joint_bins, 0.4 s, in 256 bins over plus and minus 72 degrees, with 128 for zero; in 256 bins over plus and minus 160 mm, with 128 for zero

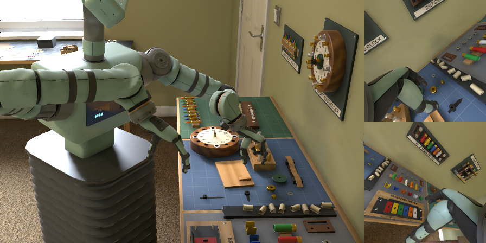R joints 118 76 -90 127 -125 78 -129, 468 -149 276, 1 0 -100, 99 17 1, 81, tips 13 -10 103, 18 89 104, 3 90 105. L joints 41 53 -32 126 70 -123 135, 494 228 110, 14 -19 -97, -82 -57 -1, 27, tips 13 -12 104, 13 -67 106, 5 -37 62. Torso joints 224. Base. Camera 1002 -752 753, -57 70 -42, 78 63 -1

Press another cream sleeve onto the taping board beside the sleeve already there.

128 128 128 128 128 128 128 255 128 128 128 128 128 128 128 128 128 140 102 110 105 106 136 130 86 128 128 128 128 128 128 128 128 128 128 128 128 128
